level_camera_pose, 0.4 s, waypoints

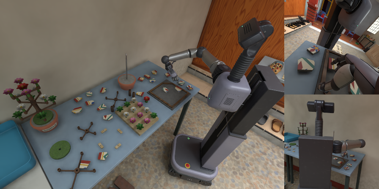R 332 800 1034, 32 94 13, 39 0 -92, 42, tips 13 2 105, 12 77 106, 5 36 62, -8 34 55. Base. Camera 867, 3 69 72, 100 -5 0
R583700508532594513539500408042t500500500i500500500m500500500r500500500 B500500500

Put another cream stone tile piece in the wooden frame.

R577700527533594492475500403042
